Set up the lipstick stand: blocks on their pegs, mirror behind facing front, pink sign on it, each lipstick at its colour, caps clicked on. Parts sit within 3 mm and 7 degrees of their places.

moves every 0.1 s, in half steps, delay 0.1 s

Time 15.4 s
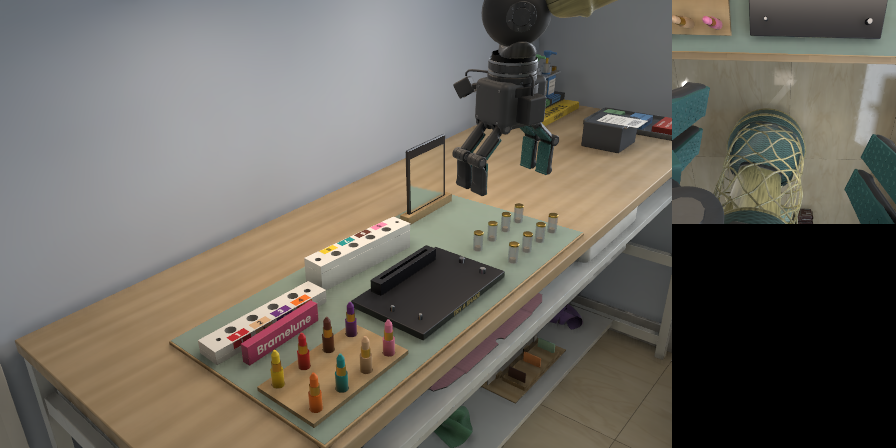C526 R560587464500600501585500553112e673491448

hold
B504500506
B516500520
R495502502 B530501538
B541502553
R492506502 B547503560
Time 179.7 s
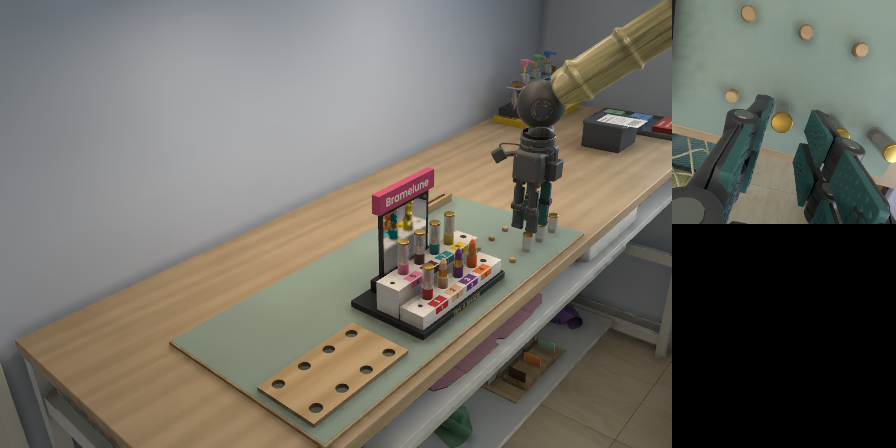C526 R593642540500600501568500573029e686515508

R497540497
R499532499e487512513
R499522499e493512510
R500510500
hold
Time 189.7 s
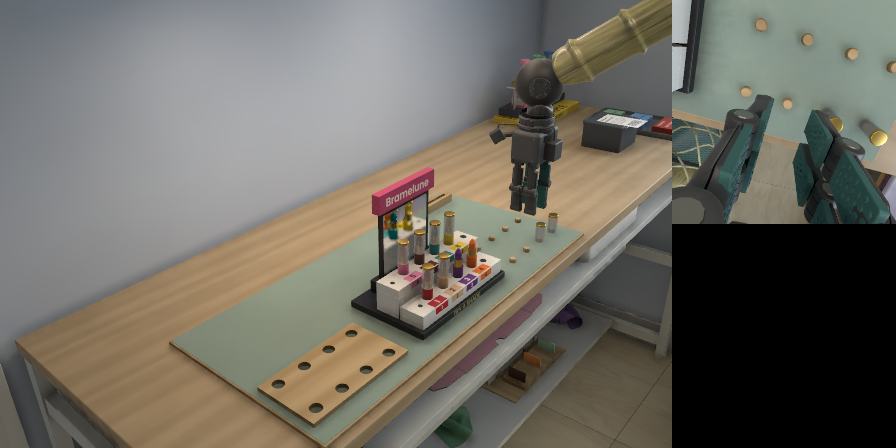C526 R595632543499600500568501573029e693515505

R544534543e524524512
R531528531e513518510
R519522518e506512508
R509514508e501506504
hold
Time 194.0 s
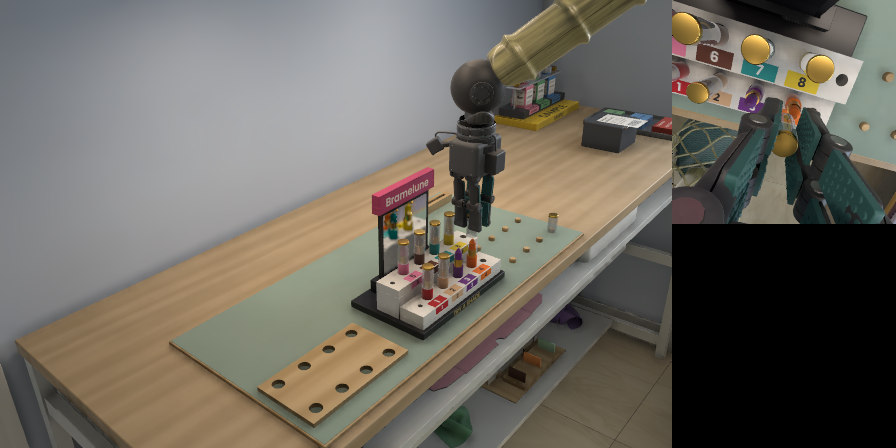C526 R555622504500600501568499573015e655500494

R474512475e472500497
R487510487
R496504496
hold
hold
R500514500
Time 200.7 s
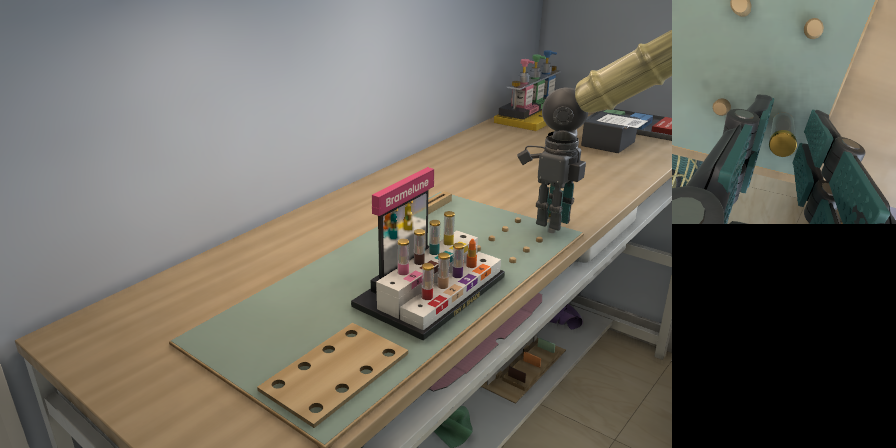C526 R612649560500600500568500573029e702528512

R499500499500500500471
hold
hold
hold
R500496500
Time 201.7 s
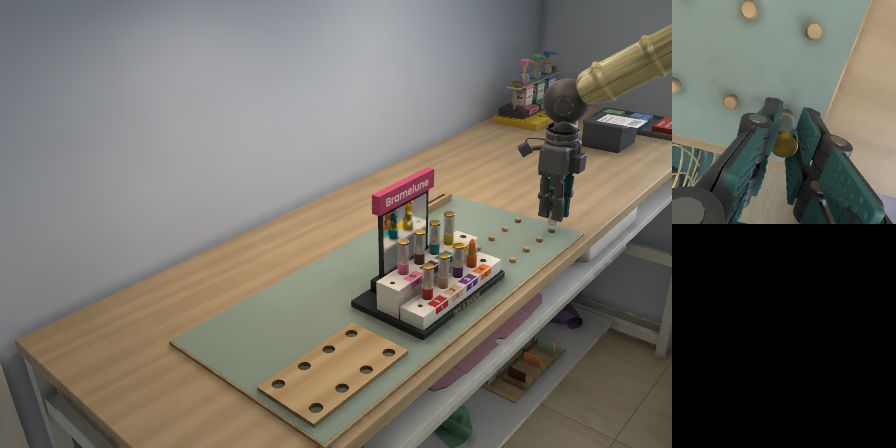C526 R610641558500600501568500573015e703524509

R441444445e469462481
R434452438e460462483
R431460433e455464486
R431468433e452468486
R429470433e446468486
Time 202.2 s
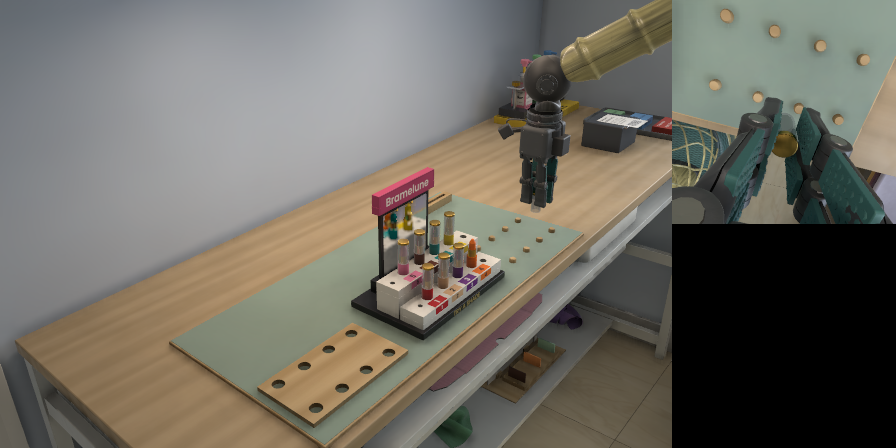C526 R594628543500600501568499573015e691513504

R427476431e443472486
R426480430e440472486
R427484429e438474487
R427486431e436476485
R430490434e438480487
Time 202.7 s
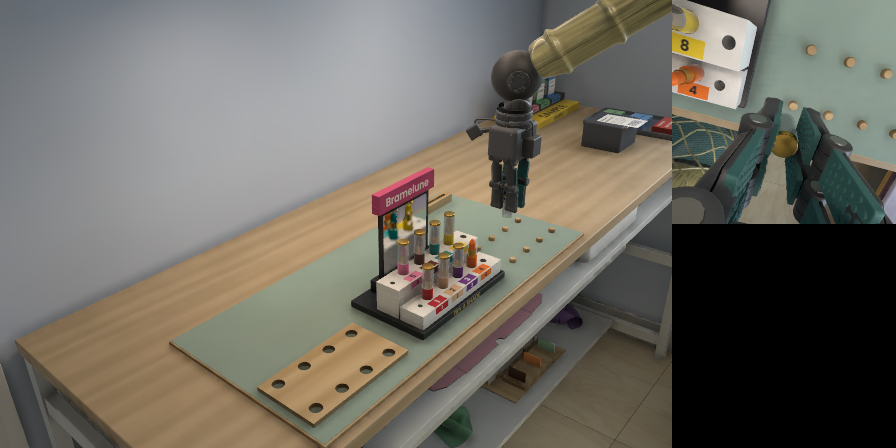C526 R575623524500600501568499573015e674505500

R437496438e440484486
R449500450e449488489
R457504461e457492492
R471508475e469498497
R484510485e480500500
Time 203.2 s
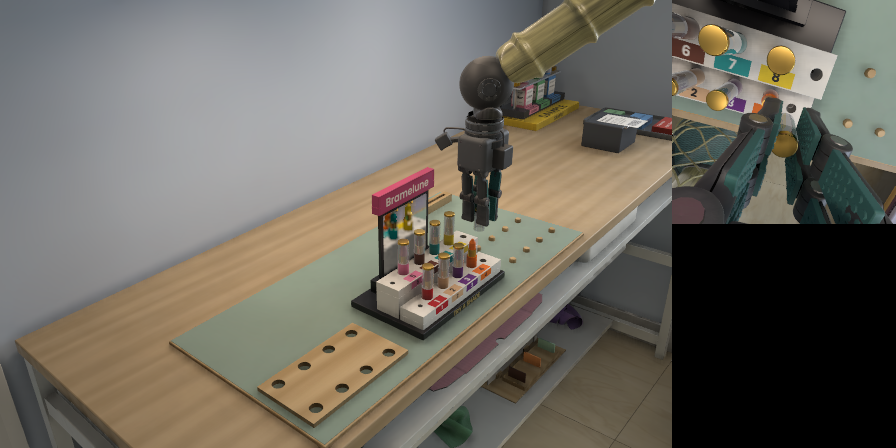C526 R560623511500600501568499573015e661502497

R493506493e492502503
hold
hold
hold
R500514500
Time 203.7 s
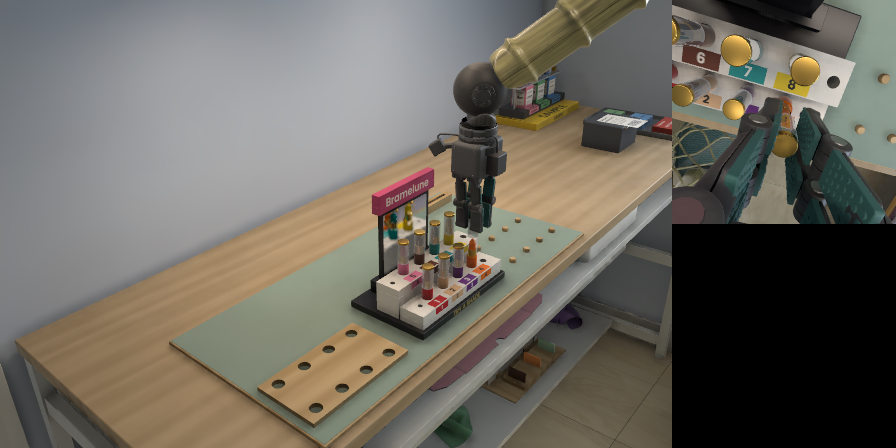C526 R559624510500600500568500573015e660502497

R501528499
R500530500
R499524499
R499518499
R501516499
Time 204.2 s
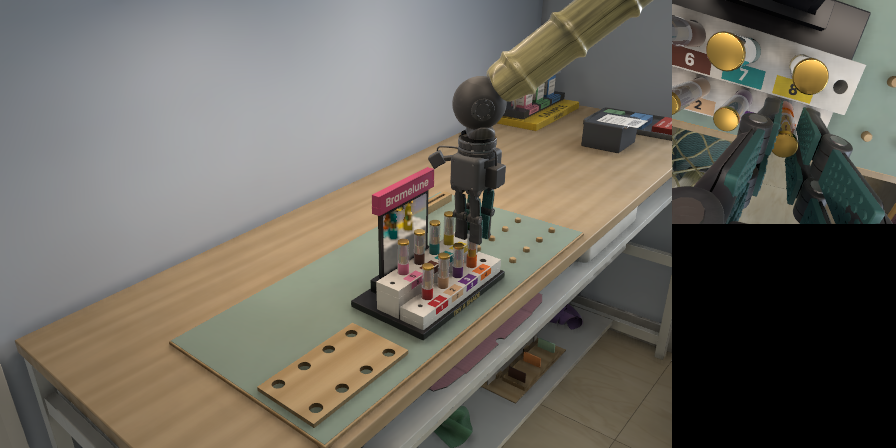C526 R559630509500600500568500573015e656503498

R500510500
hold
R500510500
hold
hold
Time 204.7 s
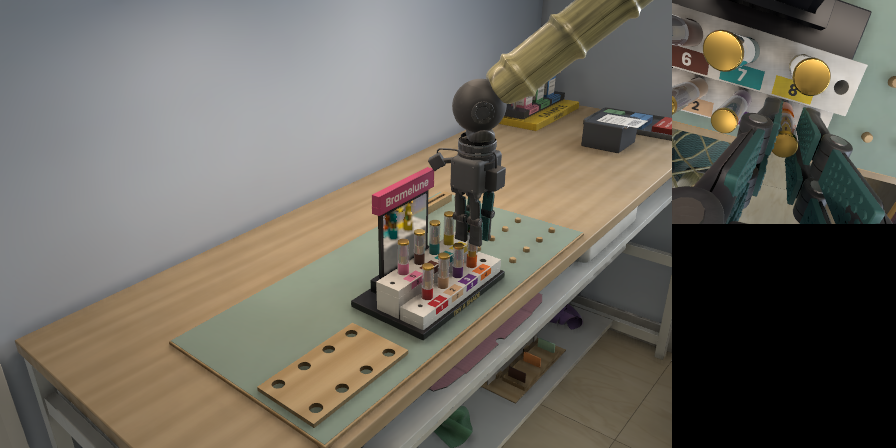C526 R559630509500600501568499573015e655503498

R500506500
R500504500
R494504506e499508507
R490504507e494508509
R490504496e492502503
R497506483e494496497
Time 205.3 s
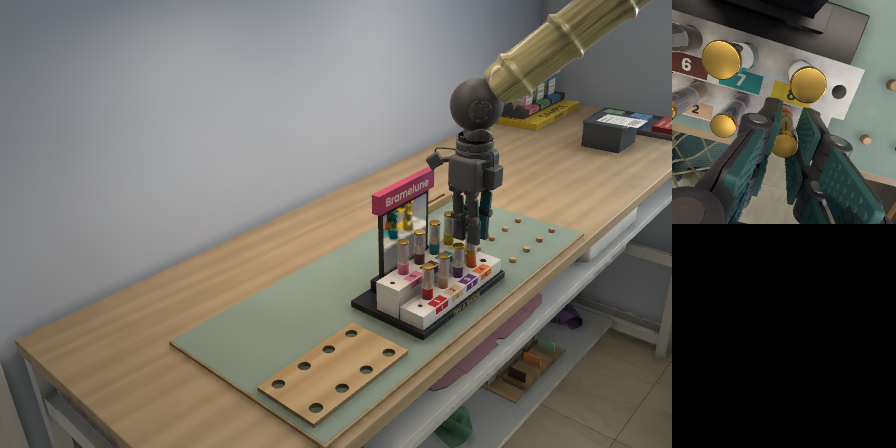C526 R558630510500600500568500573015e655503498

R511506483e507496496
R520508494e518502501
R516508510e517508508
R504504521e506510511
R489500514e490506507
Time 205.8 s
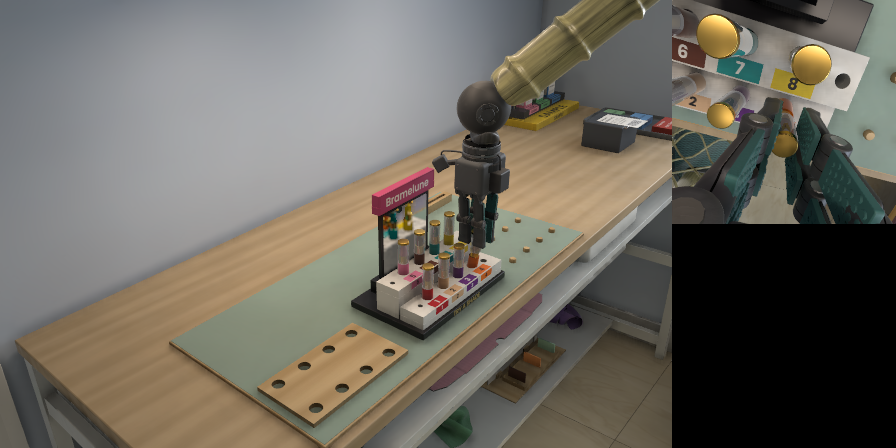C526 R560631510499600500568500573015e657504499

R482500502e480502500
R490504493e484498496
R503506491e497498497
R507504493e503498500
R503502497e501500501
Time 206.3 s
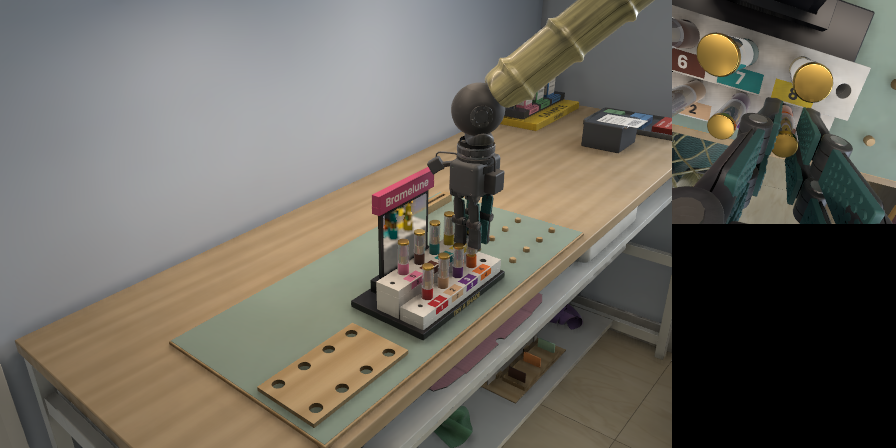C526 R559632510500600500568500573015e655504499

hold
hold
R500510500
R501520499
R500528500
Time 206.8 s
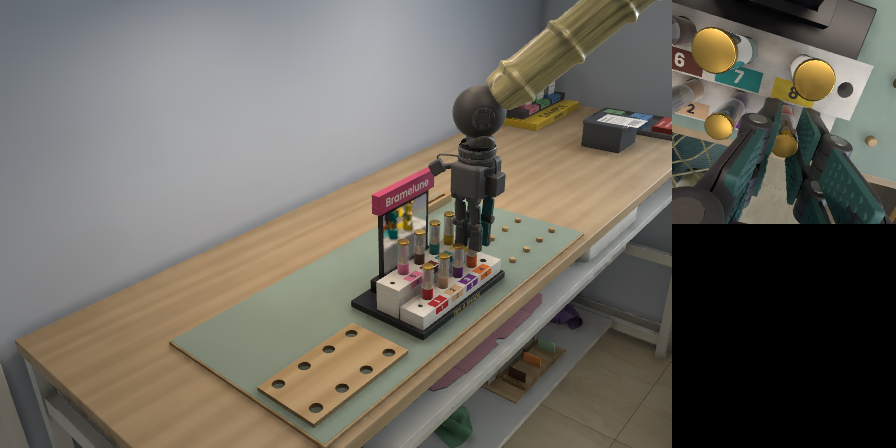C526 R559634510500600500568500573015e654504499

R500532500
R500534500
R500532500e492512509
R501516501e499508507
R501502501e506504503
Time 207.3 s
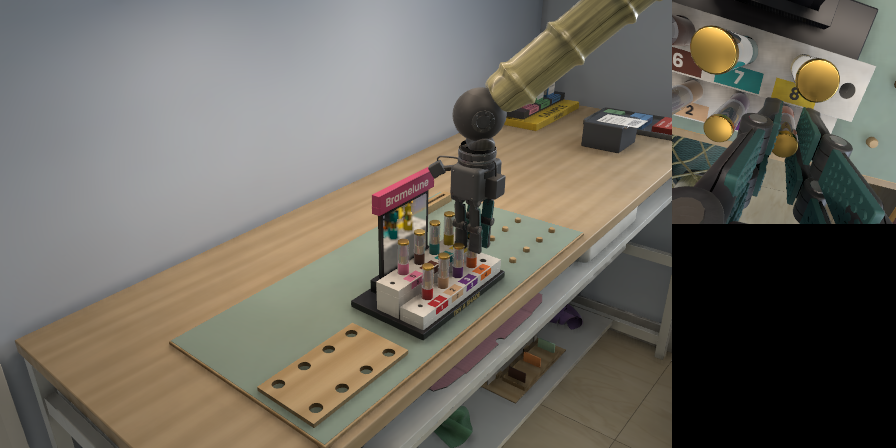C526 R559634509500600501568500573015e654504499

R500500500e504502501
R501500499e499500499
Re497498500
hold
R500500500500500500514
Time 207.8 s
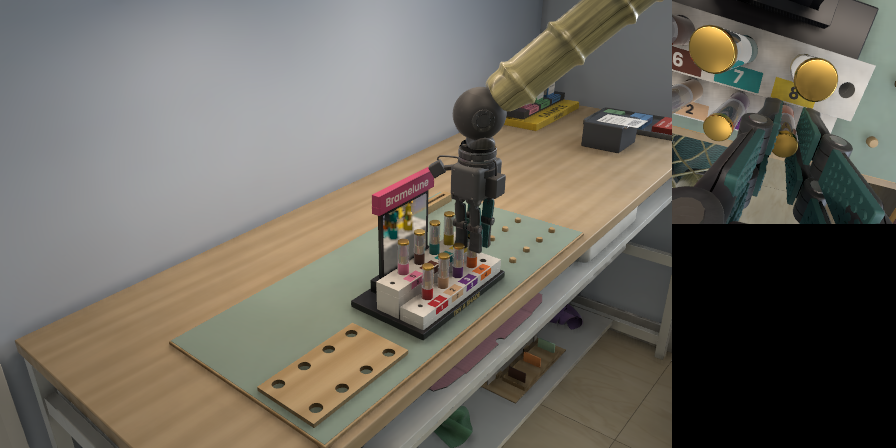C526 R559634509500600500568500573015e655504499

hold
hold
hold
R499498499
R499490499
R500480500
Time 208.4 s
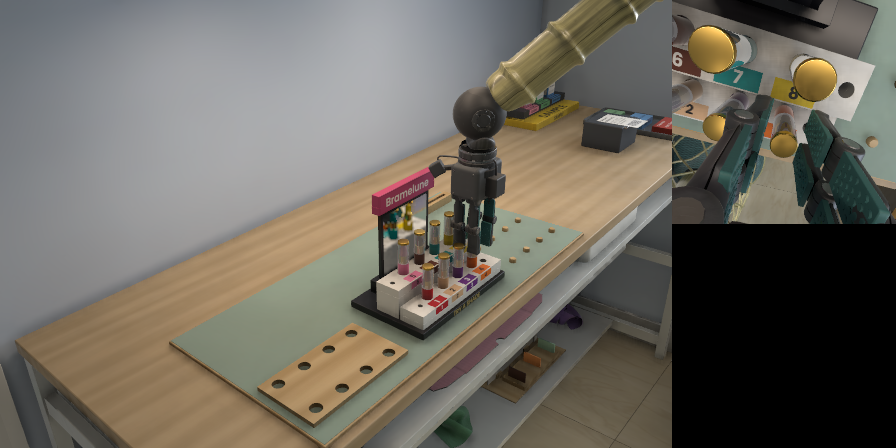C526 R559633510500600500568500573029e655504499

R500466500
R500458500e521490490
R499458499e520492491
R499464499e515494493
R500480500e507496496
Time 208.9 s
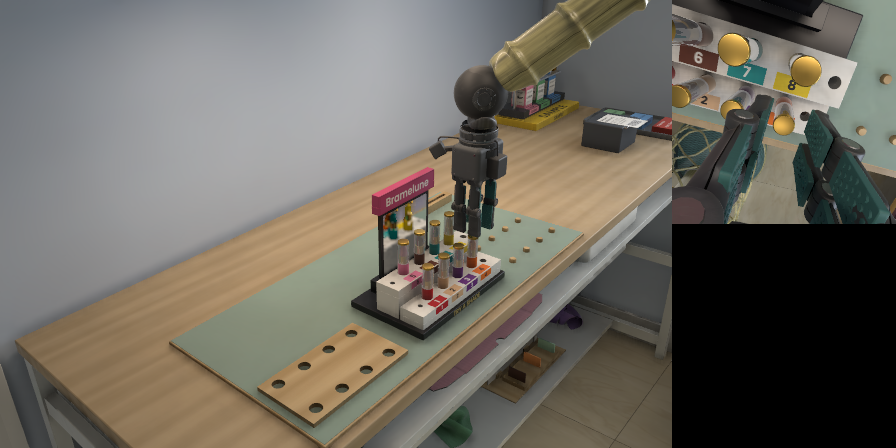C526 R559623509500600501568500573029e660502497

Re501500499
hold
hold
R507492487500500500540
R517482472500500500540
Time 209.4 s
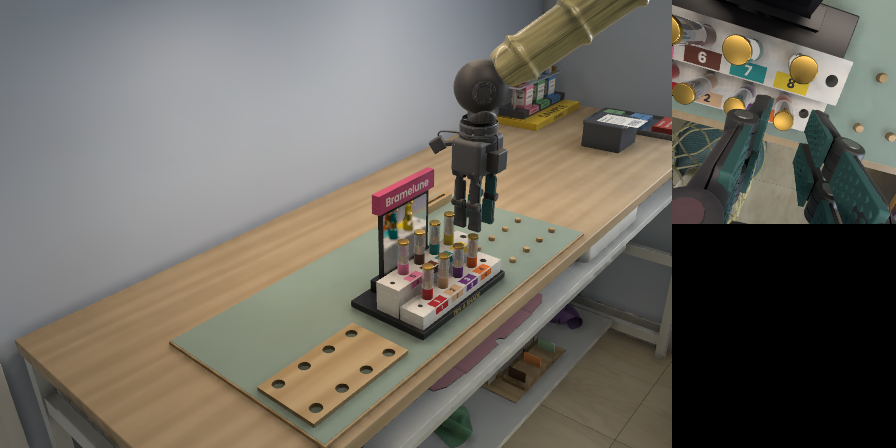C526 R560622509500600500568500573029e661501496

R529468453500500500540e537480474
R538460439500500500540e546476467
R540456433500500500540e553474463
R540456433500500500529e553478463
R535462442e546482467
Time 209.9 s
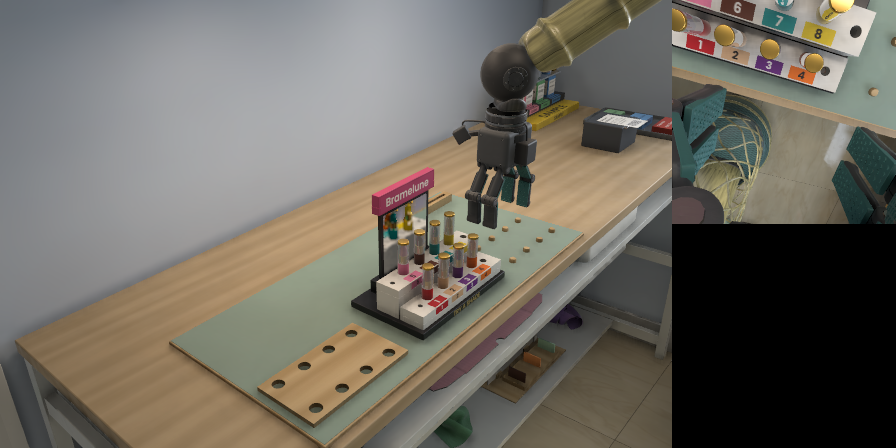C526 R569612494499600501568500573112e673495487

R529470453499500499500e537488474
R519480469e525494483
R513486479e515496490
Re507498496
hold
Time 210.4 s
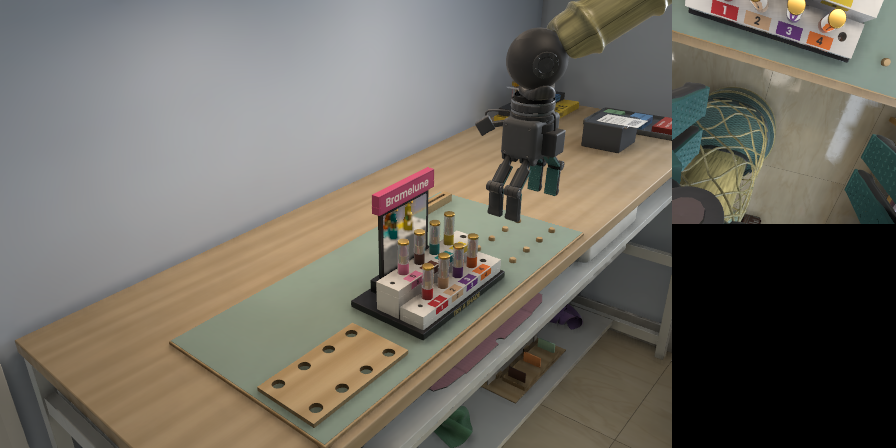C526 R574607486499600501568500573112e680492482

hold
hold
hold
R500498497
hold
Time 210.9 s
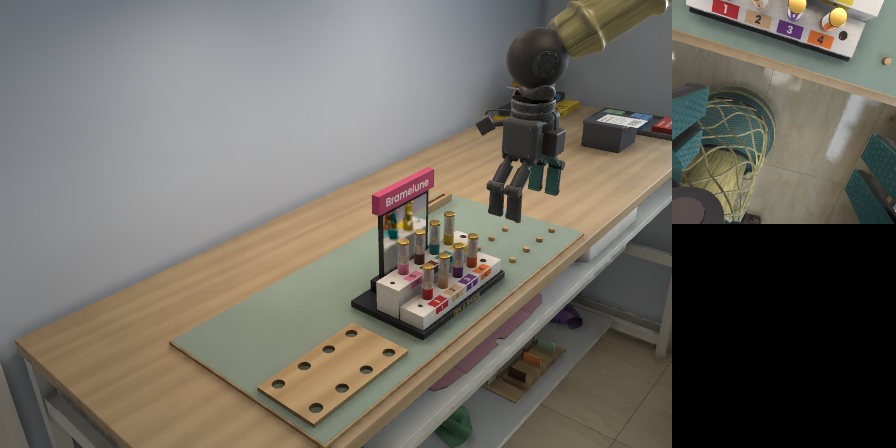C526 R574607486500600500568500573112e680492482

hold
R500500500
hold
hold
hold
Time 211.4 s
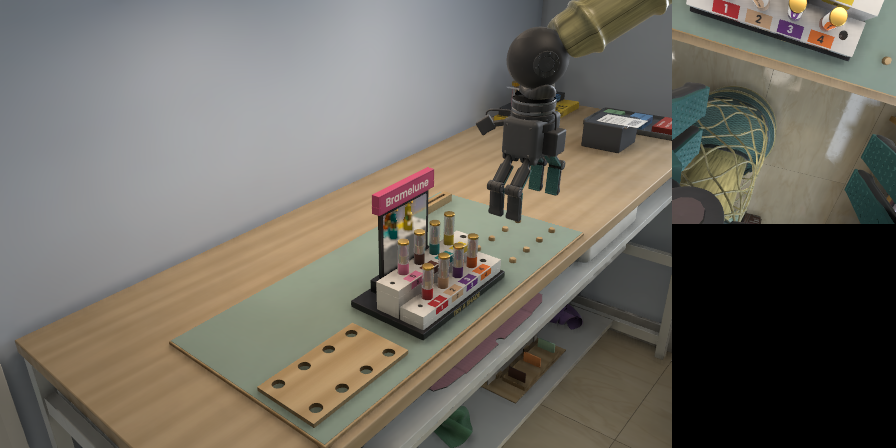C526 R574607486500600500568500573112e680492482

done
